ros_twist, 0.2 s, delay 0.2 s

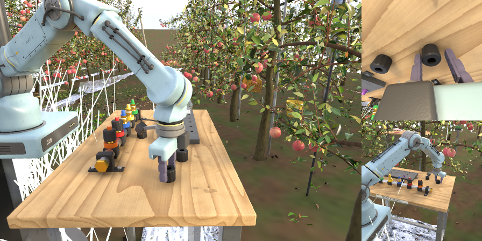R 621 -293 875, 0 0 -100, -34 -94 0, 43. Camera 638 -800 1155, 1 95 -30, 100 -1 0

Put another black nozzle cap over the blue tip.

twist: {linear: {x: 0.000, y: 0.000, z: 0.000}, angular: {x: 0.00, y: 0.00, z: 0.00}}
gripper: {position: 0.023}
